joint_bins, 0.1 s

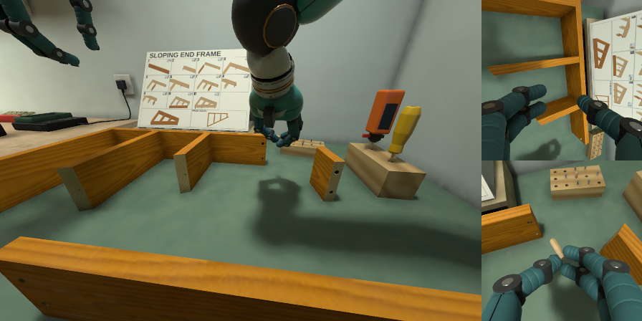R joints 121 37 -112 105 -118 74 36, 556 -87 126, 61 -26 -75, -39 -92 0, 0, tips 0 -8 145, 12 9 147, -12 5 146. L joints 145 86 -120 118 -91 60 43, 522 275 294, 53 1 -85, 81 -29 50, 36, tips 0 27 145, 12 -26 147, -12 -26 147. Torso joints 457. Base. Head 0 25. Camera 199 0 235, 91 0 -42, 0 -100 0

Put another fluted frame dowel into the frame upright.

121 122 128 122 121 129 146 0 128 128 128 128 128 128 128 128 128 127 127 127 128 128 127 128 72 128 128 128 128 128 128 128 128 128 129 128 128 128 128 128
